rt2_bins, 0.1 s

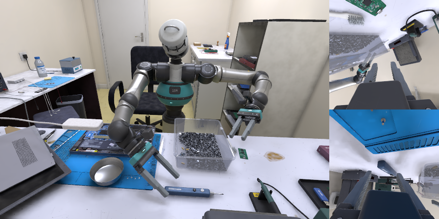R 646 -3 38, 35 75 -57, -90 43 1, 63. L 480 237 111, 76 -57 -31, 64 71 28, 33. Camera 992 -1 472, -89 -6 -46, -7 100 1

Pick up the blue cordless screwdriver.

0 128 128 128 128 128 128 54 128 128 128 128 128 128 150
